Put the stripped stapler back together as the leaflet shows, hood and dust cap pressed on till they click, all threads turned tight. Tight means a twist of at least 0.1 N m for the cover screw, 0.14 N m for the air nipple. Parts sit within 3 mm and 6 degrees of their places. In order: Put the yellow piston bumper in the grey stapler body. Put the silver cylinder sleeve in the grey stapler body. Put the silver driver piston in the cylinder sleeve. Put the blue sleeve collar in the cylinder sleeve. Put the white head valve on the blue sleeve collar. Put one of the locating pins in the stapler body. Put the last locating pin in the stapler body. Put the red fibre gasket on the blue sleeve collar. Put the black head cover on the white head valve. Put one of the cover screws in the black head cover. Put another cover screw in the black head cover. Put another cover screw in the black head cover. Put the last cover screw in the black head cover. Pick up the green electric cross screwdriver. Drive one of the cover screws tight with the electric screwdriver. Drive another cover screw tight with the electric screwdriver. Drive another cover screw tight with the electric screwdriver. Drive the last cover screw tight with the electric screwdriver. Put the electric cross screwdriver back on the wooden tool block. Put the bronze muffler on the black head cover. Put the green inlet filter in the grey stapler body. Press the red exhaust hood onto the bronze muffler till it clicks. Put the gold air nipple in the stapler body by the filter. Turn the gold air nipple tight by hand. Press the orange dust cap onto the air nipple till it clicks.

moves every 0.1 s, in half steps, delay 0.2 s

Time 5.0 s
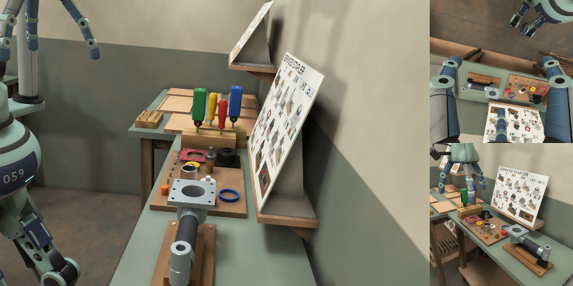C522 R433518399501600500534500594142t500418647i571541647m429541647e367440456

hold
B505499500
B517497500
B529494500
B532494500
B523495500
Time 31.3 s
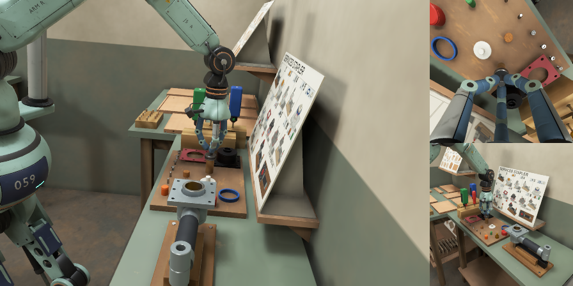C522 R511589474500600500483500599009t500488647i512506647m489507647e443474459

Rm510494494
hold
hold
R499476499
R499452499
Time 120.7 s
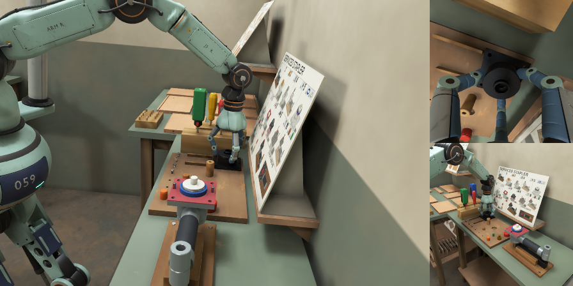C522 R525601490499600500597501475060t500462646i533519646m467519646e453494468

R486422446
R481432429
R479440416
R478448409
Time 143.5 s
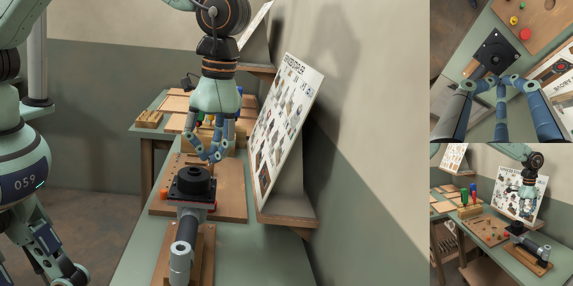C522 R509562391500600501598500518005t500488646i509504646m491505646e433469424

R501546496
R499524501
Ri490495494m509492494
R500502500
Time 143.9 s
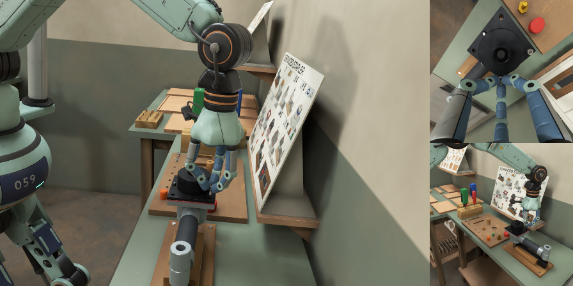C522 R510573387499600500598501521005t500488646i509504646m491505646e438475420

hold
hold
Rt500509495m511495494
hold
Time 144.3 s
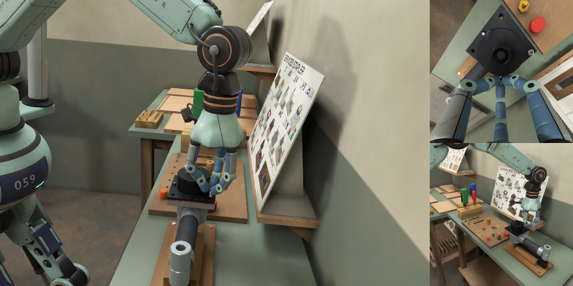C522 R510574387500600500598500520005t500488646i509505646m490504646e438476420

hold
R499502501
R499504501
R499506501t500508496i490492494
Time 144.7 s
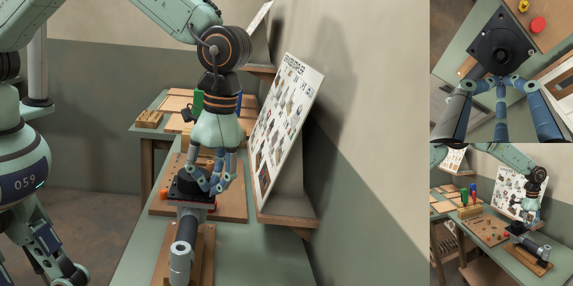C522 R510574387500600500598500520005t500489645i509505646m491505646e438476420

R500506500
R500504500
R500504500
hold
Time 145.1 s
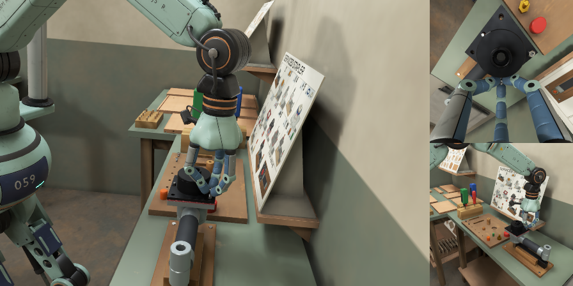C522 R510575387500600500598500520005t500489645i510505646m491505646e438476420

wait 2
R500502500
R500506500
R500508500
hold
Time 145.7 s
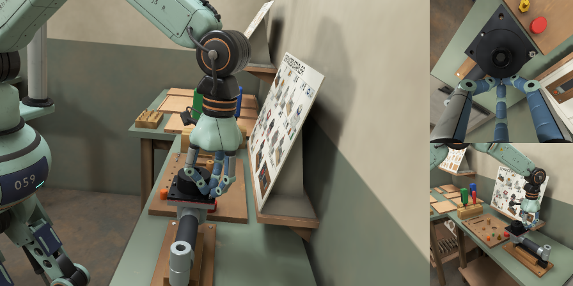C522 R510575387500600500598500520005t500489645i510505646m491505646e438476420

R500504500
Ri489494493
hold
hold
